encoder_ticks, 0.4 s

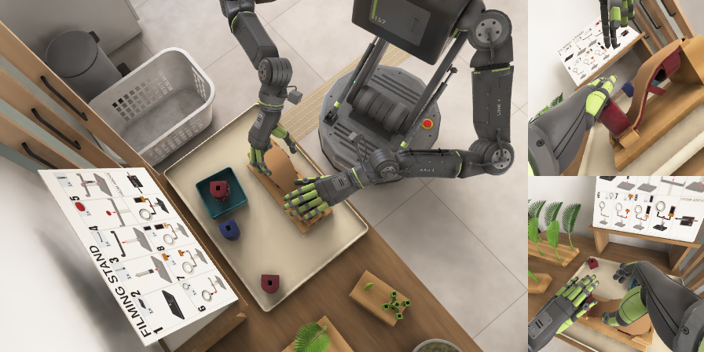R joints 95 32 -81 94 -117 63 -86, 601 -25 205, 14 56 -82, 97 -24 0, 70, tips 15 4 124, 24 89 126, 6 90 126, -10 41 66, -21 39 59. L joints 50 37 -54 101 27 -36 34, 613 77 69, 51 -29 -81, -70 41 -59, 29, tips 56 -104 75, 26 -143 97, 4 -153 102, -17 -141 102, -40 -123 85. Torso joints 292. Camera 872 275 1267, -19 -27 -94, -60 79 -11
3131,2407,1123,3113,712,2766,1066,70,15,4,124,24,89,126,6,90,126,-10,41,66,-21,39,59,2614,2472,1434,3194,2350,1641,2433,29,56,-104,75,26,-143,97,4,-153,102,-17,-141,102,-40,-123,85,292

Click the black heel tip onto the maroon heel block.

3131,2407,1123,3113,712,2766,1067,71,15,4,124,24,89,126,6,90,126,-10,41,65,-21,39,59,2592,2468,1435,3182,2333,1662,2433,29,55,-104,75,26,-143,97,4,-153,101,-17,-145,98,-40,-123,85,292
